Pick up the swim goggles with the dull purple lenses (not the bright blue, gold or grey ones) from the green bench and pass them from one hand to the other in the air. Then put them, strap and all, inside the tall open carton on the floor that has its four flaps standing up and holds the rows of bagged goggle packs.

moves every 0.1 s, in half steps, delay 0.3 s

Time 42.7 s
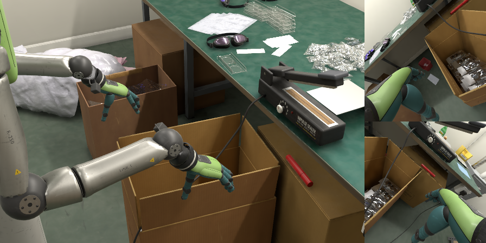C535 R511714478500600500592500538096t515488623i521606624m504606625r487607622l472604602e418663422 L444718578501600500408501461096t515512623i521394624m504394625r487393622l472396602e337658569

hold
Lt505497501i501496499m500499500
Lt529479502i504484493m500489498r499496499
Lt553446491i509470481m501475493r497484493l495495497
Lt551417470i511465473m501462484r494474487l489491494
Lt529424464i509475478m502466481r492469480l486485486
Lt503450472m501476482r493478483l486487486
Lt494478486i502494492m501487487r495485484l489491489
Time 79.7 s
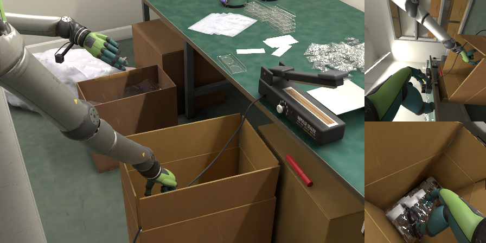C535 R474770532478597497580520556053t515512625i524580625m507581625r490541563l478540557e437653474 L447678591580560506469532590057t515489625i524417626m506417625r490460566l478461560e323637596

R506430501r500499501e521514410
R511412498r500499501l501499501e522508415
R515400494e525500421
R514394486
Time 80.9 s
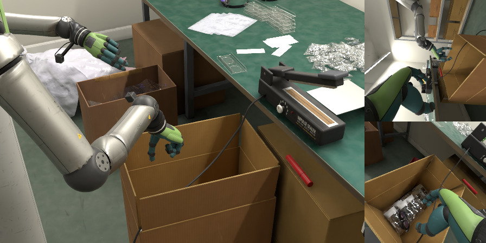C535 R481721525478598497581519556052t515513625i524580625m507581625r490540566l479539560e448654432 L447678591580560506469532590057t515489625i524417626m506417625r490460566l478461560e323637596

hold
hold
hold
R500498500
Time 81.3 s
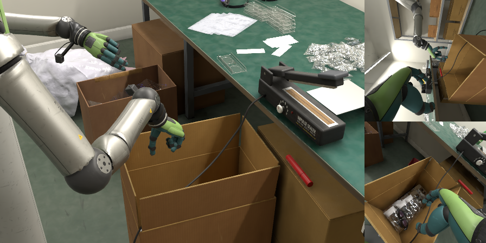C535 R482715523478598497581520556052t515513625i524580625m507581625r490540566l479539560e450652429 L447678591580560506469532590057t515489625i524417626m506417625r490460566l478461560e323637596

hold
R502500500
hold
hold
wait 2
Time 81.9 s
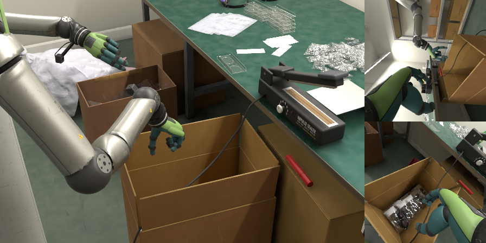C535 R482715524478597497581520556052t515513625i524580625m507581625r490540566l479539560e450652429 L447678591580560506469532590057t515489625i524417626m506417625r490460566l478461560e323637596

hold
hold
hold
hold
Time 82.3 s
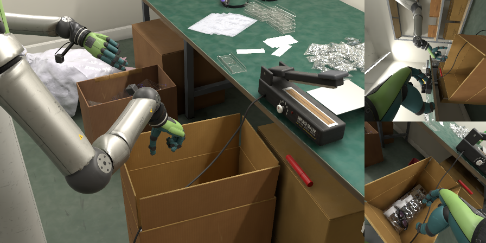C535 R482715524478597497581520556052t515513625i524580625m507581625r490540566l479539560e450652429 L447678591580560506469532590057t515489625i524417626m506417625r490460566l478461560e323637596

hold
hold
hold
hold
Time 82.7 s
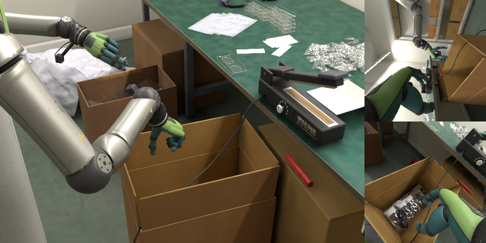C535 R482715524478597497581520556052t515513625i524580625m507581625r490540566l479539560e450652429 L447678591580560506469532590057t515489625i524417626m506417625r490460566l478461560e323637596

done
